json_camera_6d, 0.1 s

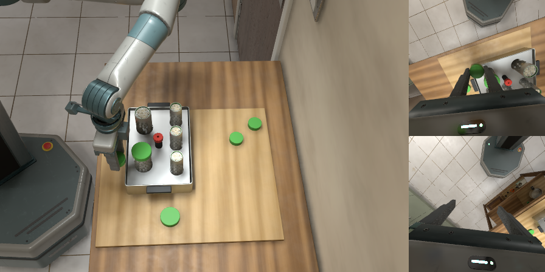R -656 181 956, -4 53 85, 73 -56 39, 128. L -231 59 1238, -3 54 84, 12 -84 54, 42. Base. Camera 1252, 4 -53 -85
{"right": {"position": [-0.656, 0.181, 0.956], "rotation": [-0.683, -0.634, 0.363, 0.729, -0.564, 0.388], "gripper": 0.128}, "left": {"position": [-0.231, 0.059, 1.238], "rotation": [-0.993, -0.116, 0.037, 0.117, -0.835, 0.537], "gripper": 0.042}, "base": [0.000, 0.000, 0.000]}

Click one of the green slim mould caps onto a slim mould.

{"right": {"position": [-0.656, 0.181, 0.956], "rotation": [-0.683, -0.633, 0.364, 0.729, -0.563, 0.389], "gripper": 0.128}, "left": {"position": [-0.186, 0.022, 1.241], "rotation": [-0.993, -0.115, 0.036, 0.116, -0.838, 0.533], "gripper": 0.032}, "base": [0.000, 0.000, 0.000]}
